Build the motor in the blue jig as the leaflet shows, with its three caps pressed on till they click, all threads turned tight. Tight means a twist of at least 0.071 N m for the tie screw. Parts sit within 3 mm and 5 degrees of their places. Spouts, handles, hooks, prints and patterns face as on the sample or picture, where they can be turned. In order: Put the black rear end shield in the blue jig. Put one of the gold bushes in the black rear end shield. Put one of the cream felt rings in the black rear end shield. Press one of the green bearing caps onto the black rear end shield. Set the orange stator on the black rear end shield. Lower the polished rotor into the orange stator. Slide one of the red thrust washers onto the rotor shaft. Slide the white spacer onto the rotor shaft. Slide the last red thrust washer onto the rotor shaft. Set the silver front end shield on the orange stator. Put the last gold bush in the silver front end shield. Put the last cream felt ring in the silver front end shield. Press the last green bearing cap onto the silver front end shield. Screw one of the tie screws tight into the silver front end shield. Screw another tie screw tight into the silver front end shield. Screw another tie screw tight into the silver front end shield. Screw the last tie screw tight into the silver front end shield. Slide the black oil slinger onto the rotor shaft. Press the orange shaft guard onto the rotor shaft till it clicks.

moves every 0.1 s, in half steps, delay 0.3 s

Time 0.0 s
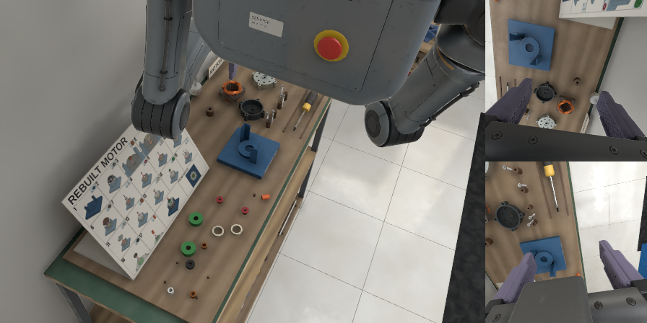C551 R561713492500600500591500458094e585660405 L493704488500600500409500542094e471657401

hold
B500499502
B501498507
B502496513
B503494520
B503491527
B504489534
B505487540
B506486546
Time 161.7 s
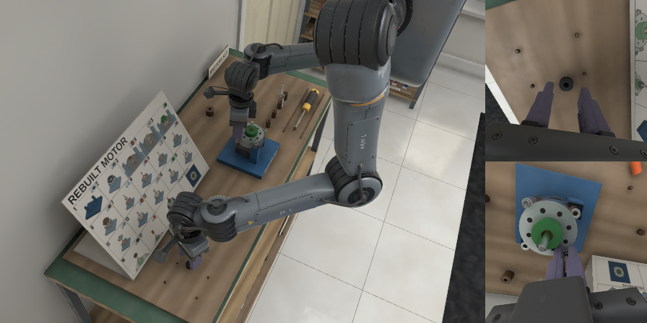C551 R511747469500600500484500401008e591686498 L483764377500600500435500576036e568685386

R500504500500620500500
R500504500500620500500
R500504498500620500500
R498504498500620500500
R498504500498620500500
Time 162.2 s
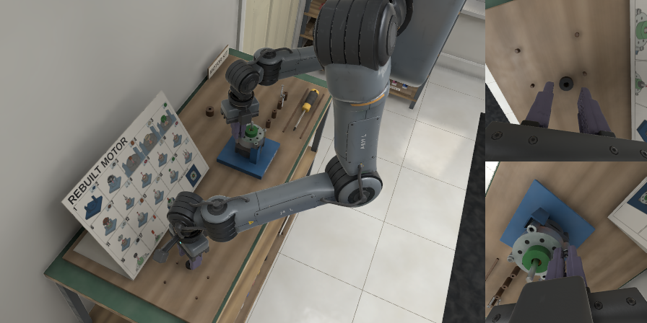C551 R511747469500600500409500459008e595687499 L483764377500600500435500576036e568685386

R498504500500620502500
R498504500500620502500
R498504500500620502500
R496504499500620500500
R496504501500620500500
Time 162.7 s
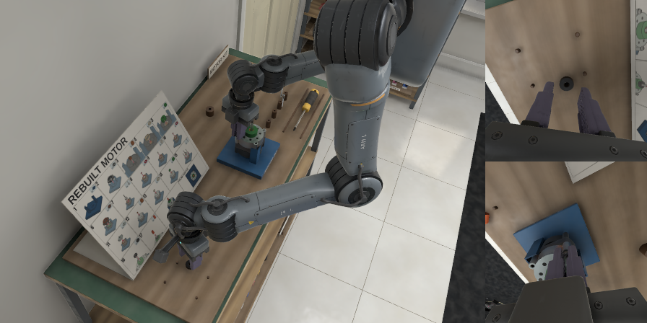C551 R512747469500600500430500571008e596687500 L483764377500600500435500576036e568685386

R496502501500620502500
R496502501500620502500
R495502503500620500500
R497502503500622500500e473496482
R497502503502620500500
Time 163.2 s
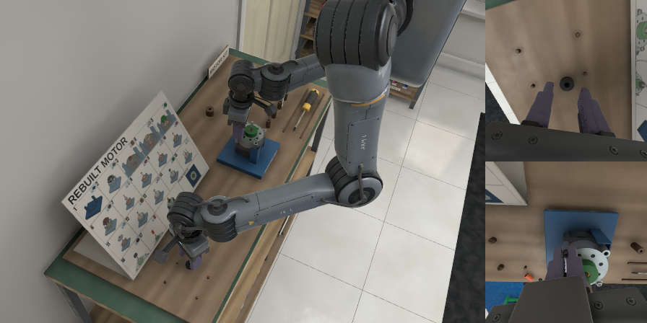C551 R512747469500600500532500595008e594687500 L484764377500600500435500576036e568685386

R497502503502620500500
R499502504502620500500e489498487
R499502504502620500500e501500496
R499502506500620500500e503500497
R499502506500620500500e500500498
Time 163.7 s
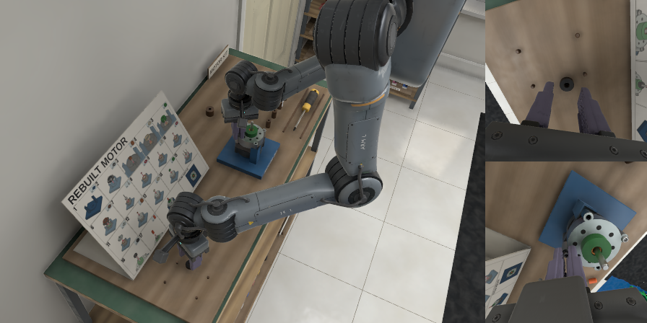C551 R511747469501600500597499525008e587686496 L483764377500600500435500576036e568685386

R501502504502620500500e500500500
R501502504502620500500e500500498
R501502504500614500510e500500500
R502502502500594500505e502502500
R502502502500568500500
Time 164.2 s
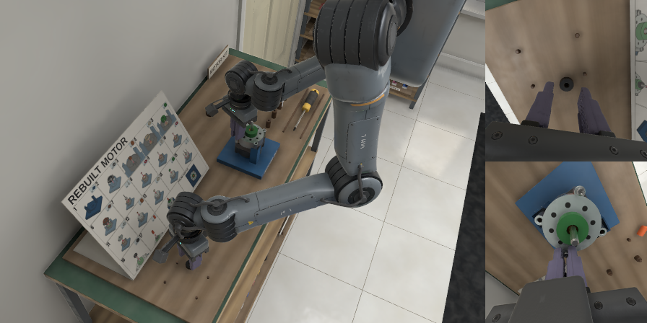C551 R511747469500600500557500418008e587685495 L483764377500600500435500576036e568685386

R502502500500538500500
hold
hold
hold
hold
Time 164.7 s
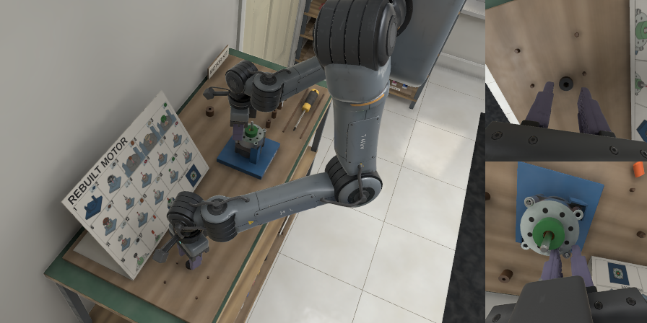C551 R511747469500600500497500400017e586685494 L483764377500600500435500576036e568685386

hold
R500486500500474500500
R500474502500444500500
R499480504500416500500
R502494500500396500500
R502500498500386500500
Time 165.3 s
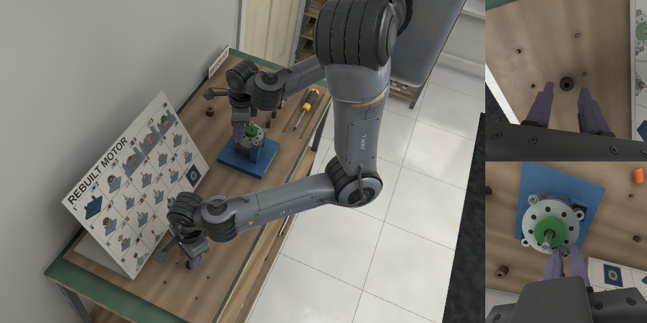C551 R511745469500600500511500401013e586686496 L483764377500600500435500576036e568685386

R500500500500384500500
R498498500500384500500
R500500500500386500500
R500500500500386500500
R500500500500384500500
